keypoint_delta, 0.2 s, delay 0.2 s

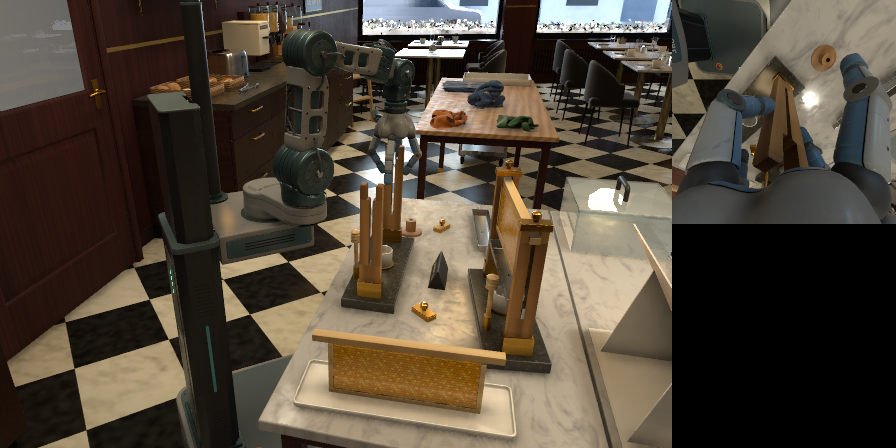R 156 464 1411, 0 100 0, 97 0 -25, 43, tips 0 -29 156, 98 0 155, 0 34 157, -97 0 156. Base. Camera 712, 0 41 91, 100 1 0

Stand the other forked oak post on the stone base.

R500508499513500497484500505t500520491i499500501m500465482 B500500500
